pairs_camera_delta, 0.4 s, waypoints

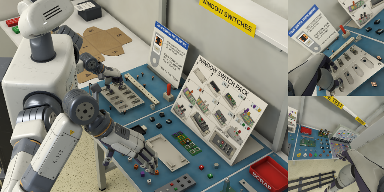R -37 169 1140, 0 78 63, 100 3 -4, 96, tips 15 -12 123, 21 106 124, 4 106 125, -13 107 122, -28 104 102. L -139 -36 2180, 7 75 66, -89 35 -30, 19, tips 15 -23 124, 15 -70 126, 6 -44 73, -10 -40 65, -21 -39 59. Base. Camera 1392, 0 -78 -63

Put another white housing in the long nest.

R: position x=+0 y=-1 z=+1 | L: position x=+79 y=+22 z=-27 rotation rx=-0.6 ry=+30.1 rz=+25.3 thumb thumb_x=+0 thumb_y=+0 thumb_z=+0 index index_x=+0 index_y=+0 index_z=+0 middle middle_x=+0 middle_y=+1 middle_z=+1 ring ring_x=+0 ring_y=+0 ring_z=+0 little little_x=+0 little_y=+0 little_z=+0 | base forward=+0 left=+0 turn_left=+0.0
